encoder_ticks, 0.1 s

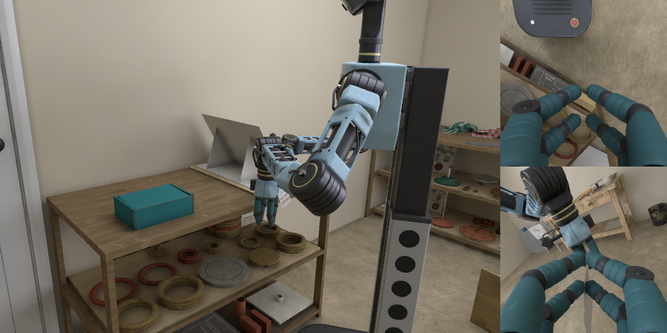R joints -14 34 -23 121 102 -55 39, 307 -1 199, 3 99 -15, 88 -10 -47, 0, tips 19 -4 130, 19 9 130, -19 8 131, -19 -5 131. L joints 18 51 -52 132 45 -96 -27, 303 175 92, 0 0 -100, 0 100 0, 4, tips 19 10 131, 19 -10 131, -19 -10 131, -19 10 131. Torso joints 766. Base. Camera 103 1196 565, 23 -93 -28, -97 -25 2
1894,2440,1791,3430,3207,1425,2486,0,19,-4,130,19,9,130,-19,8,131,-19,-5,131,2251,2634,1462,3549,2558,957,1738,4,19,10,131,19,-10,131,-19,-10,131,-19,10,131,766,0,0,2048

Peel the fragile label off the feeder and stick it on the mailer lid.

1893,2441,1791,3430,3207,1425,2486,0,19,-2,129,19,5,129,-19,3,129,-19,0,129,2250,2634,1462,3549,2558,957,1738,4,19,10,131,19,-10,131,-19,-10,131,-19,10,131,766,11,11,2038
